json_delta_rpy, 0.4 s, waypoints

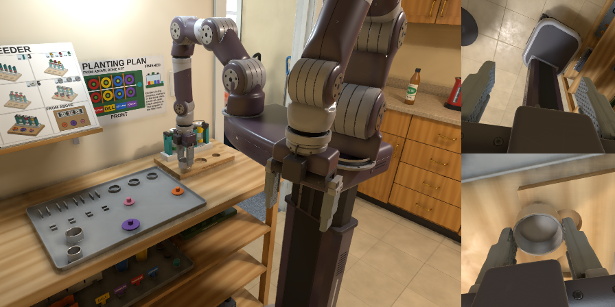R 109 -490 959, 1 0 -100, 12 -99 0, 55. L 279 255 1214, -1 0 -100, 29 -96 0, 94. Base. Camera 651 559 1538, -54 -73 -42, -81 58 3

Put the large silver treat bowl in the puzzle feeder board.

{"right": {"position": {"x": -75.2, "y": -35.4, "z": 1.3}, "rotation": {"roll": -0.3, "pitch": 0.9, "yaw": -0.1}, "grip": 0.48}, "left": {"position": {"x": -0.5, "y": -0.4, "z": 0.2}, "rotation": {"roll": 0.1, "pitch": 0.0, "yaw": 0.0}}, "base": {"forward": -0.2, "left": 0.0, "turn_left": 0.0}}
